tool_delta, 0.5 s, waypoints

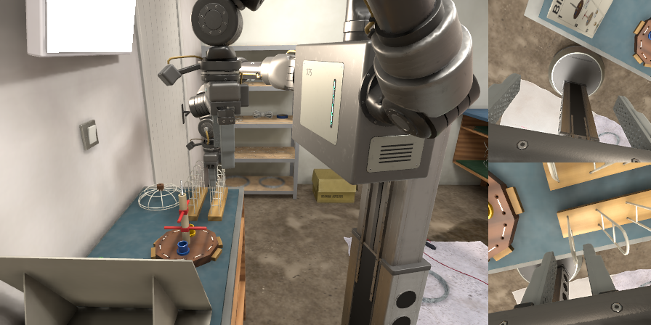R -119 455 1057, 0 100 0, 5 0 100, 32. L -40 165 524, 0 100 0, -19 0 98, 110. Base. Camera 1451, 0 34 94, 100 1 0

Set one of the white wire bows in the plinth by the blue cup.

R500500502500500499468 L500500500 B500500500
